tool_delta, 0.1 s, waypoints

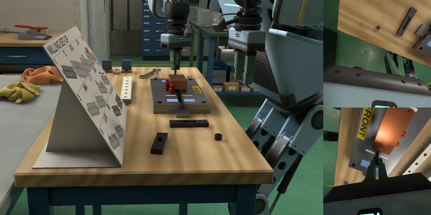R 55 274 1398, 0 100 1, -76 1 -65, 8. L 212 212 955, 0 100 0, -24 0 97, 44. Base. Camera 375, 1 30 95, 100 -2 0

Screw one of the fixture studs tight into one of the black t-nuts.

R500500499500500499509 L499501500500500500500 B500500500
